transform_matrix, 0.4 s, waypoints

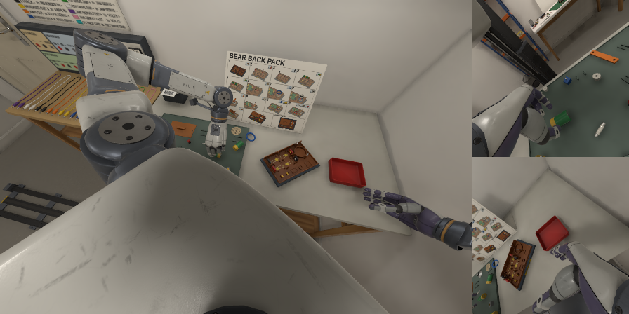R 488 -141 146, -35 84 -41, 80 4 -61, 96, tips 15 -12 123, 21 106 124, 4 106 125, -13 107 122, -28 104 102. L 272 375 60, 0 1 -100, 82 57 0, 22, tips 15 -21 124, 15 -72 125, 6 -44 74, -10 -40 66, -21 -39 60. Base. Head 47 60. Camera 95 49 632, 33 36 -87, 74 -68 0
right matrix: 0.494 0.795 -0.352 0.488 0.537 0.040 0.843 -0.141 0.684 -0.605 -0.407 0.146; gripper: 0.096; thumb: 0.015 -0.012 0.123; index: 0.021 0.106 0.124; middle: 0.004 0.106 0.125; ring: -0.013 0.107 0.122; little: -0.028 0.104 0.102
left matrix: -0.572 0.820 0.000 0.272 0.820 0.572 0.006 0.375 0.005 0.003 -1.000 0.060; gripper: 0.022; thumb: 0.015 -0.021 0.124; index: 0.015 -0.072 0.125; middle: 0.006 -0.044 0.074; ring: -0.010 -0.040 0.066; little: -0.021 -0.039 0.060
base: 0.000 0.000 0.000
head: 0.826 1.055

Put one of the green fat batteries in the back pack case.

left matrix: -0.571 0.821 -0.007 0.272 0.821 0.571 0.012 0.376 0.014 0.002 -1.000 0.028; thumb: 0.015 -0.022 0.124
